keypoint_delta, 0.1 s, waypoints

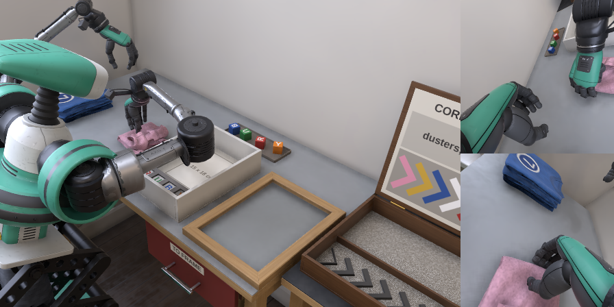R -303 846 1398, 6 99 -10, -47 11 87, 28, tips 15 25 124, 21 68 126, 4 68 125, -12 69 122, -28 71 109. L -359 687 1551, 0 100 0, -100 0 0, 31, tips 15 -24 124, 21 -70 125, 4 -70 126, -12 -70 121, -28 -72 109. Base. Camera 873, 1 56 83, 100 -2 0

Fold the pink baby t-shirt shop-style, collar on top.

R501505500500499495497501503t500500501i500500500m500500500r500501500l500500500 L500501499504499500495499500t500500500i500499500m500499500l500500500 B500500501
